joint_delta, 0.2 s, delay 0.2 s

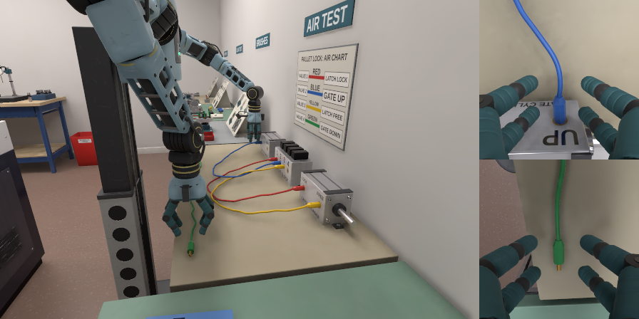R joints 43 101 -117 131 29 -36 65, 133 -376 57, 0 0 -100, 100 -6 0, 41, tips 19 -29 131, 19 28 131, -19 29 131, -19 -28 131. L joints 76 56 -113 88 82 -56 -57, 447 325 74, -2 0 -100, 5 100 0, 41, tips 18 29 131, 19 -28 131, -19 -29 131, -19 29 131. Torso joints 919. Base. Camera 155 -936 418, 16 93 -33, 98 -17 0

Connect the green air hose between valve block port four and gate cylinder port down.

R500500500500500500500501t500499500i500500500m500500500r500499500 L526602499654442468690499t500500500i500500500m500500500r500500500
